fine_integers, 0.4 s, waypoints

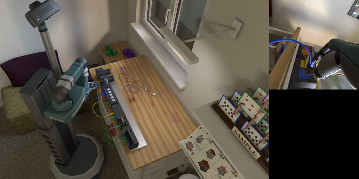R 61 481 844, 50 81 -32, -73 59 34, 7, tips 15 31 125, 15 62 125, 6 45 65. Base. Camera 767 -743 2351, -16 64 -75, 96 29 4
6104,48119,84380,-6404,19032,9262,711,1461,3097,12461,1536,6166,12519,641,4451,6498,0,0,0

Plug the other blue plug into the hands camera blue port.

6224,48193,84307,-6375,19020,9234,0,1560,4107,12153,1736,5177,12211,631,4426,6460,0,0,0
